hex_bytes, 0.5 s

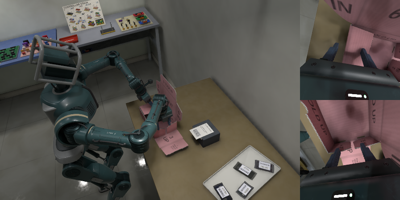R -47 1029 897, 1 100 1, 92 -2 39, 62. L -122 1024 1104, 34 93 17, 41 2 -91, 69. Base. Camera 1113, -8 67 74, 99 12 0

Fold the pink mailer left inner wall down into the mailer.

8008008008008008006DC76F8109AB8809CD8349AA800800800
